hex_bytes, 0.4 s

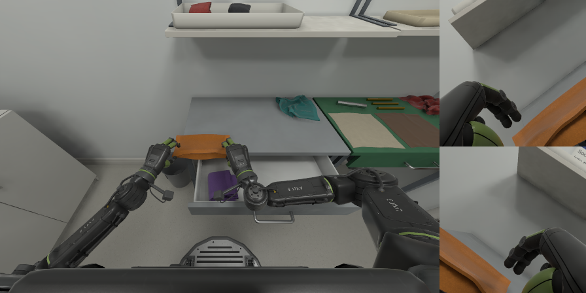R 29 466 365, -21 65 73, -18 -76 63, 37, tips 15 21 124, 24 72 125, 6 73 125, -10 40 66, -22 39 60. L -180 468 367, 21 66 72, -19 75 -63, 37, tips 15 -21 124, 24 -72 125, 6 -73 125, -10 -40 66, -21 -39 60. Base. Head 0 50. Camera 1280, 0 76 64, 100 0 0

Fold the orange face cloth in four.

7F781478B88080380090B7FF7F280080080F80080080E8018008008008008008007FF7FB7967868328259067FF80C8008017ED8018007F1800800800800800800800800800800800800
